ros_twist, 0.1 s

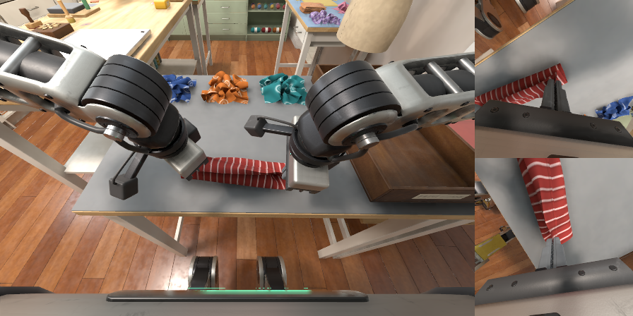R 304 -106 51, 25 0 -97, 96 -13 25, 2. L 326 105 55, 30 0 -95, 64 74 20, 2. Base. Head 0 53. Camera 114 0 353, 61 0 -80, 0 -100 0

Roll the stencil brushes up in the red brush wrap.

right_twist: {linear: {x: -0.038, y: 0.001, z: -0.028}, angular: {x: 0.00, y: 0.00, z: 0.00}}
right_gripper: {position: 0.000}
left_twist: {linear: {x: -0.048, y: 0.001, z: -0.036}, angular: {x: 0.01, y: -0.17, z: 0.00}}
left_gripper: {position: 0.005}
cmd_vel: {linear: {x: 0.000, y: 0.000}, angular: {z: 0.00}}
head: {pan: 0.00, tilt: 0.00}
